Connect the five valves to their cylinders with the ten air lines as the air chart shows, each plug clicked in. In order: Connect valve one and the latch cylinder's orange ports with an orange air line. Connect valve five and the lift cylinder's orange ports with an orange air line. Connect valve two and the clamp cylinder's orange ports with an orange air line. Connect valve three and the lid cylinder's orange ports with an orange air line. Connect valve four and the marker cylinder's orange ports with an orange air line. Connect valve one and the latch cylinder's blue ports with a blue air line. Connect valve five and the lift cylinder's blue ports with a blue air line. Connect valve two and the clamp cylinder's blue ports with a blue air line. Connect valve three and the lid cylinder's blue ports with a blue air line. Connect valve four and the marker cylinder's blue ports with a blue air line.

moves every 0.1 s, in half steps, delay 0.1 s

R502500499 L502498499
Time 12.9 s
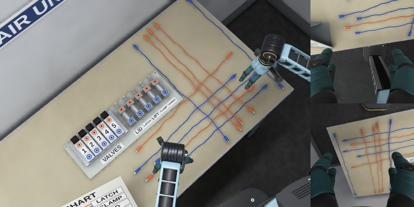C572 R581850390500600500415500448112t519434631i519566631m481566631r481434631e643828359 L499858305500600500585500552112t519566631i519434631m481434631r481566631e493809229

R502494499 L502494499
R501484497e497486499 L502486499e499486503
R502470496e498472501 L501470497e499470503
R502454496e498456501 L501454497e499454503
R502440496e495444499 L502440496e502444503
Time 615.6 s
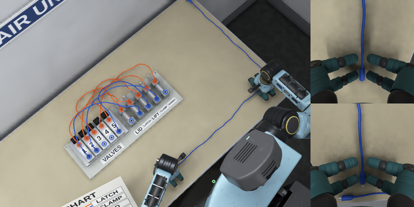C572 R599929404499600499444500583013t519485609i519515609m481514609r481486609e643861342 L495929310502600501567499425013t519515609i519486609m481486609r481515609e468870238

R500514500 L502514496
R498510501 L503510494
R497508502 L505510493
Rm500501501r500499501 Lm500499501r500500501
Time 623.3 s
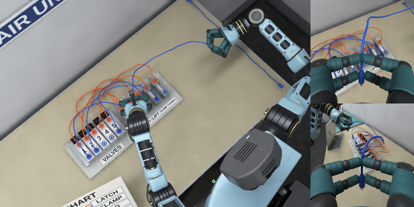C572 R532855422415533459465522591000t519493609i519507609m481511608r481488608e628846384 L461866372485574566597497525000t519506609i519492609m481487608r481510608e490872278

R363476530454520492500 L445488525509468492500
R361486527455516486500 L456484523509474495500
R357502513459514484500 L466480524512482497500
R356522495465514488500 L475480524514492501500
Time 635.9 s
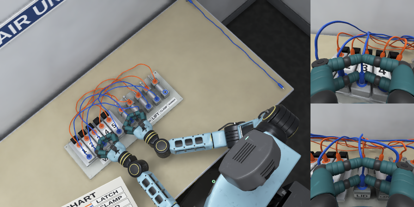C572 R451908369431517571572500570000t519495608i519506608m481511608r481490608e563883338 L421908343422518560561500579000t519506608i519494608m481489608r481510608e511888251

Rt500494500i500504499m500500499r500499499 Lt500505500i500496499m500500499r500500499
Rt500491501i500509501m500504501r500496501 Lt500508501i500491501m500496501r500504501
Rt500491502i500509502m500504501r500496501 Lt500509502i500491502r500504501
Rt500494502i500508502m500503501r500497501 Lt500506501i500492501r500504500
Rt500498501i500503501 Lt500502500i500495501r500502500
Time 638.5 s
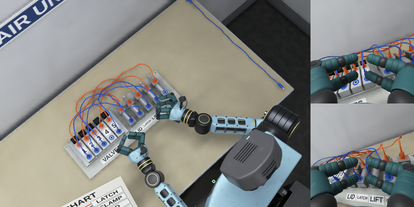C572 R483893380411508545543548576013t519486609i519515609m481515609r481485609e607884348 L452892346447496585580533551013t519515609i519486609m481485609r481514609e528887239

R553502532475440509500 L585496527488550528500
R565498537477438497500 L585492523486550524500e423502447
R579488542485440486500 L583494517484552521500
R594476547498442476500 L581496509479552516500
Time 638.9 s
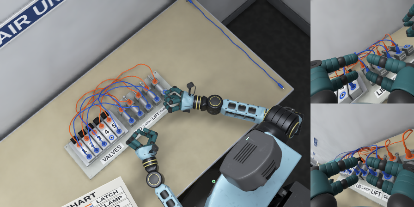C572 R490893384401505513513562578013t519486609i519515609m481515609r481485609e616880353 L466892351472496596583549526013t519515609i519486609m481485609r481514609e522888234

R606470548512446468500 L576504500474550515500
R614468545526454464500 L567512492468546512500
R618472545538462462500 L557520483461540509500
R620480544546472460500 L546526476456534507500
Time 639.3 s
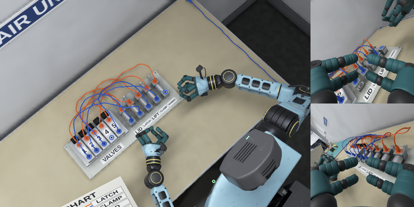C572 R507890392404520483499559581013t519486609i519515609m481515609r481485609e628863370 L479893352500508600582558496013t519515609i519486609m481485609r481514609e509886226

R625490546550478458500e563398510 L535530468450528506500
R629498548549486456500e559430478 L520534463446520503500
R638508552548492454500e551476445 L507534457444512502500
R646516557545500449500e543512422 L498534453444506502500
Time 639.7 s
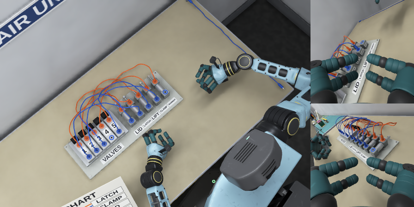C572 R528889400414547479498537593013t519486609i519515609m481515609r481485609e639846372 L487898348516533593576556467013t519515609i519486609m481485609r481514609e503885225

R656524558538508446500e530538411 L489532449442500503500
R660530558531516445500e515554410 L484528447443494505500
R662536552521522444500e508552417 L478524446443488505500
R663542547513530446500e501542430 L476520447443486505500
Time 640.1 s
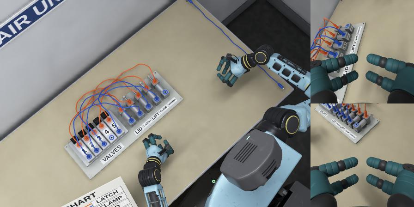C572 R552892409430571494507515599013t519486609i519515609m481515609r481485609e645850359 L486904340516561578575543450013t519515609i519486609m481485609r481514609e499884226

R661548539504536447500e498534441 L477516451444486507500
R659556528498542448500e501522449 L480516456445490509500
R653562518493546451500e496522456 L484516463444496511500
R646568509487550454500e494520462 L488520468444502511500
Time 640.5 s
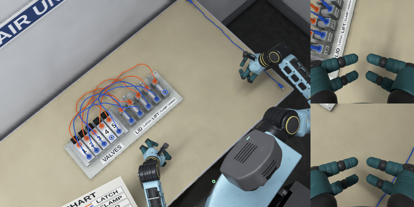C572 R579900416454588507527506596013t519486609i519515609m481515609r481485609e645856348 L482908332509583556578530444013t519515609i519486609m481485609r481514609e495884230

R637574497483554459500 L489524472444510511500
R629578488482556460500 L489528472446516510500
R617578479481552463500 L484528472449520508500
R602574473483548466500 L480528470454520508500
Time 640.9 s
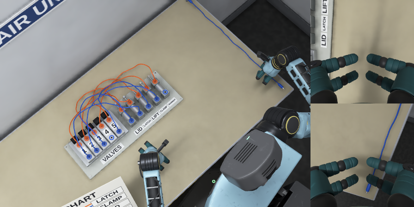C572 R600910417475596510551505586013t519486609i519515609m481515609r481485609e645859342 L480912327504595532575518436013t519515609i519486609m481485609r481514609e489883239

R581562472485540474500 L479522471462516506500
R557546474489530481500 L480516477472510504500
R536530482493518488500 L486508483483506503500
hold
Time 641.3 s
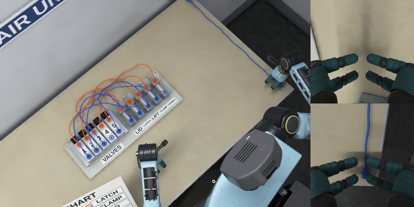C572 R617922414494600503572502569013t519486609i519515609m481515609r481485609e645859340 L477916322502600507567504426013t519515609i519486609m481485609r481514609e484881245

R508506493500504496500
L500500496498500501500
hold
hold
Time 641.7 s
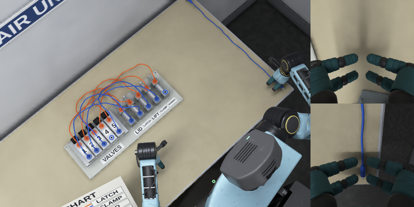C572 R620925412499600502576500565013t519486609i519515609m481515609r481485609e645859339 L475917320501600501566500425013t519515609i519486609m481485609r481514609e483880246

hold
hold
L499500498
R498500497 L498502497
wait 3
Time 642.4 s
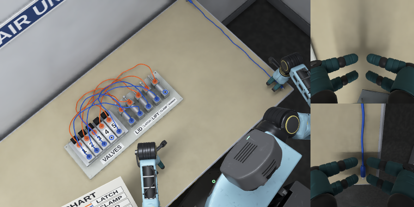C572 R620925412499600502576500564013t519486609i519515609m481515609r481485609e645859339 L475918320501600501566500425013t519515609i519486609m481485609r481514609e483880246

hold
R500502500500498500500
R498504501
R498506504
R498508504498498501500
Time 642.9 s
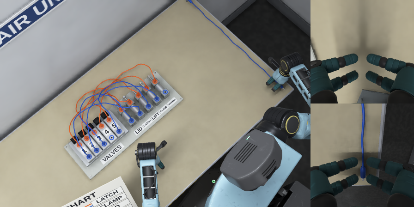C572 R620926412499600501576500565013t519486609i519515609m481515609r481485609e645859340 L475918320501600501566500425013t519515609i519486609m481485609r481514609e483880246

R497514502
R498518501
R499520498
R501520497
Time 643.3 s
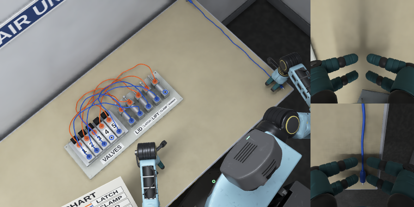C572 R619928413498600500575501566013t519486609i519515609m481515609r481485609e644860341 L475918320501600501566500425013t519515609i519486609m481485609r481514609e483880246

R501518497
R502514499
R503508501
R504508502
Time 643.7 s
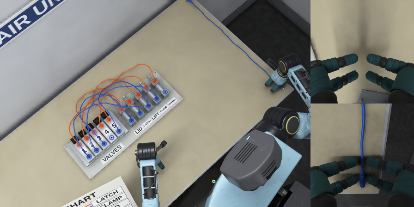C572 R619931413499600501575501566012t519486609i519515609m481515608r481485609e643861341 L475918320501600501566500425013t519515609i519486609m481485609r481514609e483880246

Rm500500501r500501501
hold
R504506502
hold
Rt500499501m500501502
